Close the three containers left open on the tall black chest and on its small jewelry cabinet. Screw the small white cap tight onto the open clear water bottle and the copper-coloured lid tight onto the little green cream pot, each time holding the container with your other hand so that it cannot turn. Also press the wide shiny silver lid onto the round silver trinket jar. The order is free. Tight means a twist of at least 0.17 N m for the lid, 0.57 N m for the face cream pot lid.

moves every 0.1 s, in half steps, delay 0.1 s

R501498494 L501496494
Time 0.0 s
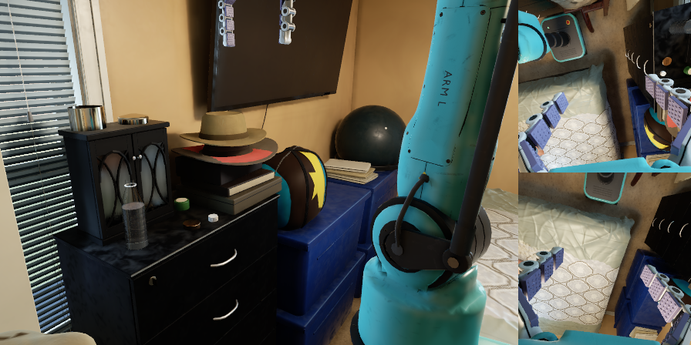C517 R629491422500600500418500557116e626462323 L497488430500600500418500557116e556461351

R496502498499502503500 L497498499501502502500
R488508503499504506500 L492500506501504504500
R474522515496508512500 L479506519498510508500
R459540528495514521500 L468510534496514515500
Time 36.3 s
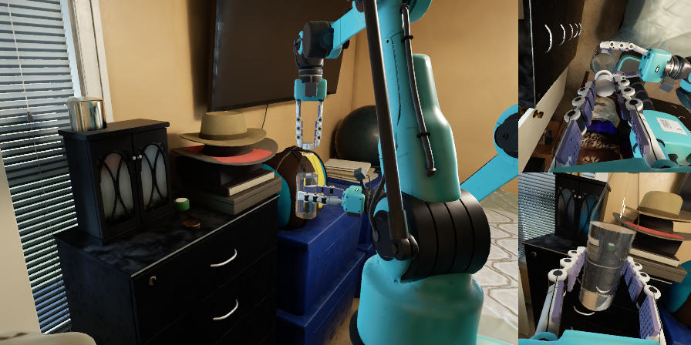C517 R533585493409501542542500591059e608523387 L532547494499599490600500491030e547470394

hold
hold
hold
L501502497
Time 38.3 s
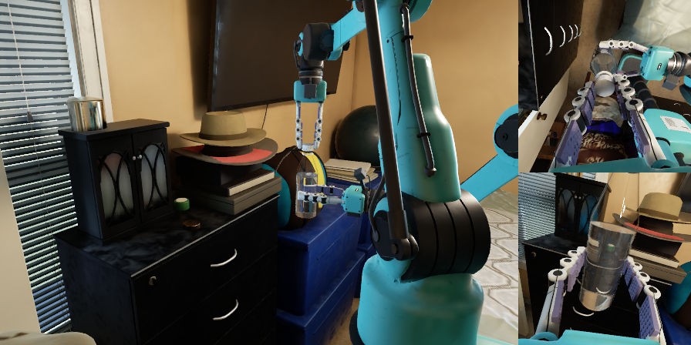C517 R533585493409500542542499591059e608523387 L532548493498599489599500484030e547469394

L504494495500490500500
L502494496500496500500
L502496496500510500500
L502496496500504500500
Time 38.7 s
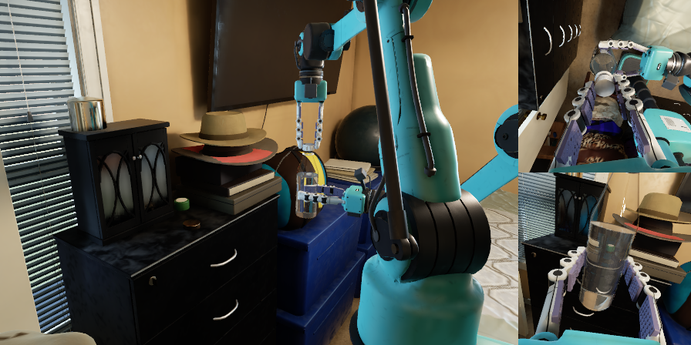C517 R533585493409500542542500591059e608523387 L532548493498599489599500484030e548470394

L503496498500490500500
L503496498500496500500
L502496499500510500500
L499496498502504499500
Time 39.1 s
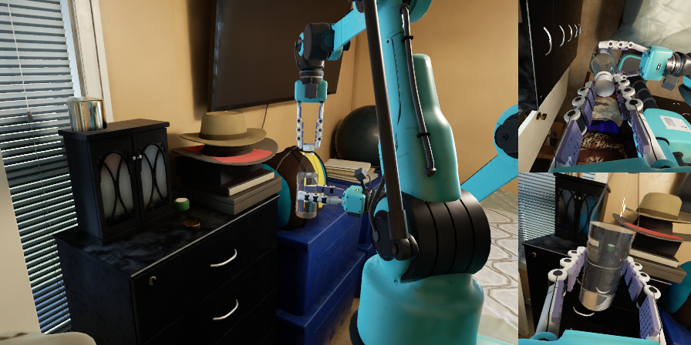C517 R533585493409500542542500591059e608523387 L533548494498599489599500484030e548470394

L499496498502488499500
R499494496 L499496496500482500500
L498496494
L500496493501494502500
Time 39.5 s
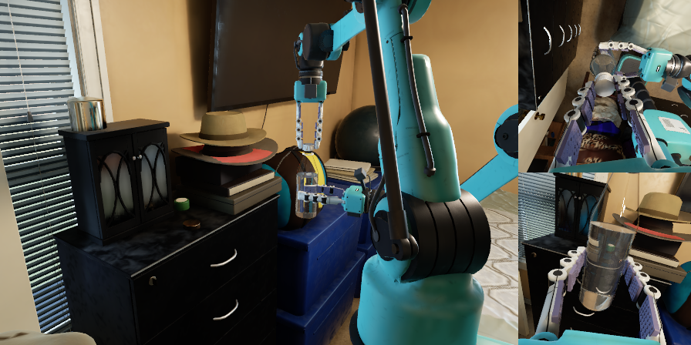C517 R533585493409500542542500591059e608523387 L532548494499599489599500490030e547470394

hold
L501496494
hold
hold
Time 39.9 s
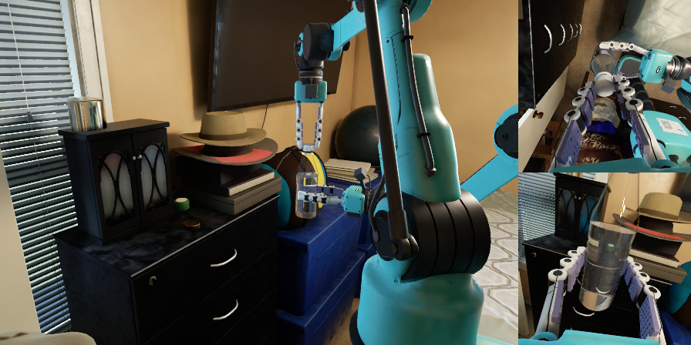C517 R533585493409500542542500591059e608523387 L532548493499599490600500491030e547470394

hold
hold
L499498496
L501502494
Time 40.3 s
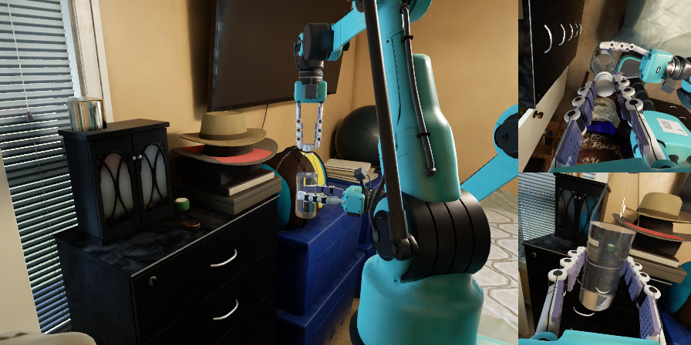C517 R533585493409500542542500591059e608523387 L532548494499599490600500491030e547470394

L501504494
L502504496500504500500
L501502497500524500500
L501500497500550500500
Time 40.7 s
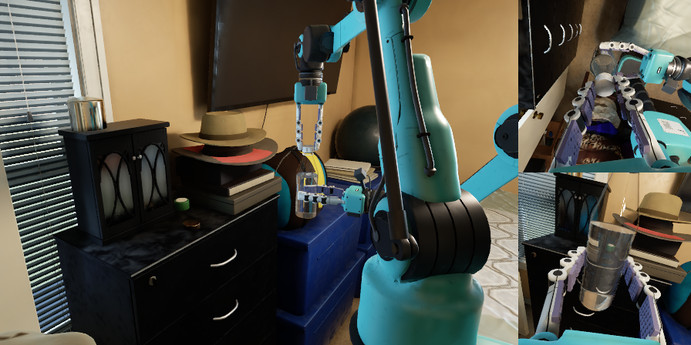C517 R533585493409500542542500591059e608523387 L532549494498599490599500488030e547470394

L501500494500582500500
L501498494500608500500
L503500493500626500500
L503500493500634500500
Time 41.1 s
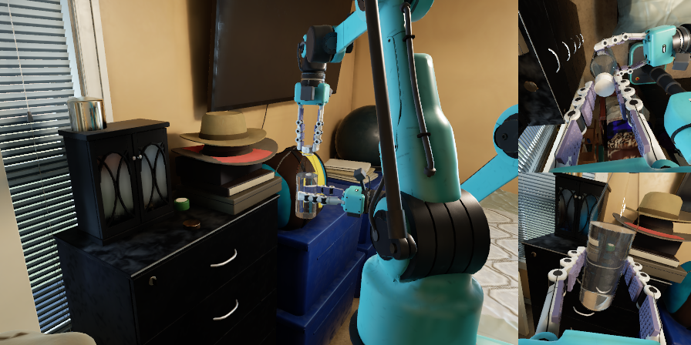C517 R533585493409500542542500591059e608523387 L532549493494599492580500440030e548469392

L501500494500636500500
L501500494500636500500
L499500496500636500500
L501500494500638500500
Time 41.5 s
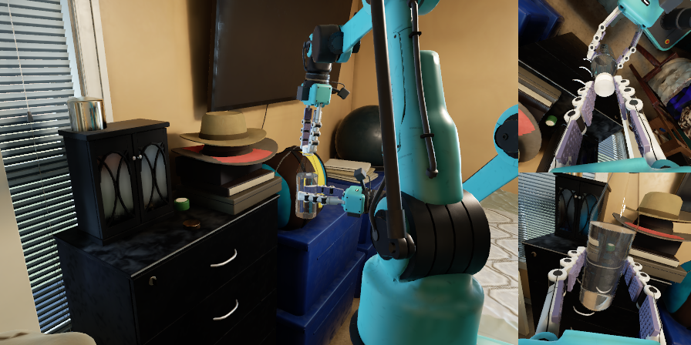C517 R533585493409500542542500591059e608523387 L532549493490599499516500401030e549467388

L501500494500638500500
L501500494500638500500
L499500496500636500500
L499500496500636500500
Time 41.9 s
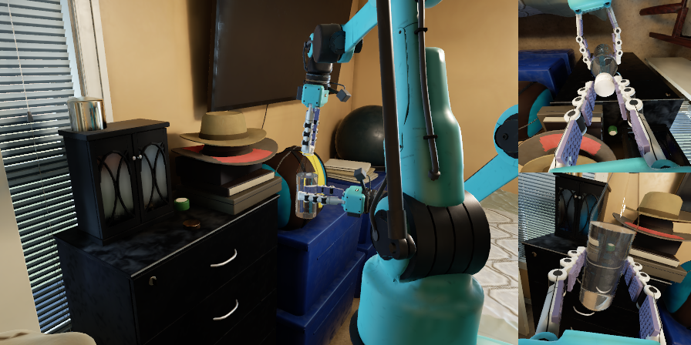C517 R533585493409500542542500591059e608523387 L532549493492599506443500418030e549465384

L499500496501636502500
L499500496501636502500
L499500496501636502500
L499500496500636500500
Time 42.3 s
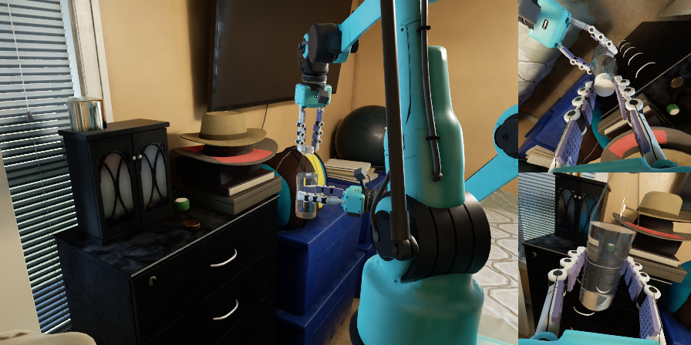C517 R533585493409500542542500591059e608523387 L532550493498599510402500479030e549465382

L499500496500638500500
L501500497500638500500
L501500497501638502500
L501500497501636502500
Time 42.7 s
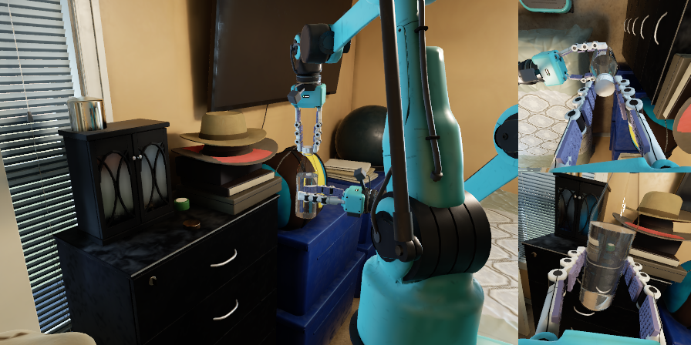C517 R533585493409500542542500591059e608523387 L532550493506599508415500553030e547465384

L501500497500636500500
L501500497500632500500
L501500497502614499500
L502500496502588499500
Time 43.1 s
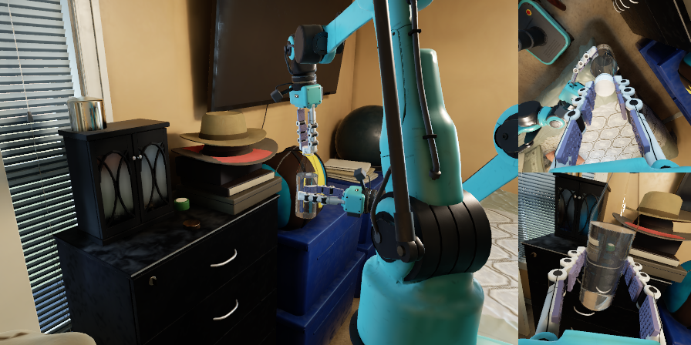C517 R533585493409500542542501591059e608523387 L532550493510599502471501596030e546467388

L501500494502556499500
hold
hold
hold
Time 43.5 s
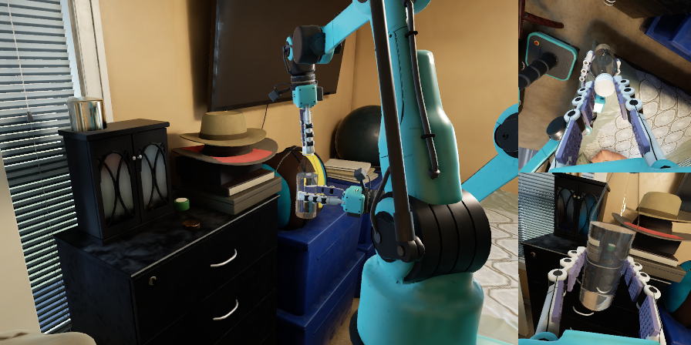C517 R533585493410500543543500590059e608523387 L532550493511599501494500600030e546467389

hold
hold
L502500496500502500520
hold
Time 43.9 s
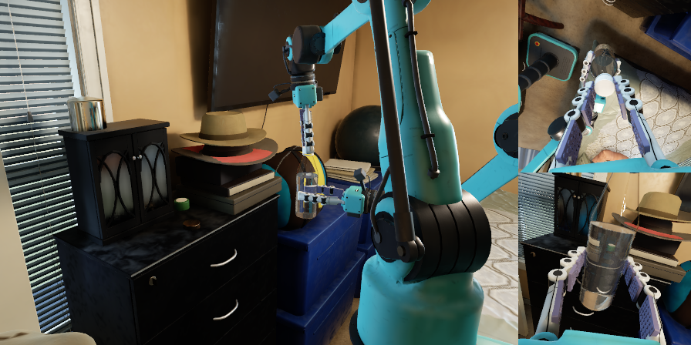C517 R533585493410500543543500590059e608523387 L532550493511599500494500600030e546467389

hold
hold
hold
hold
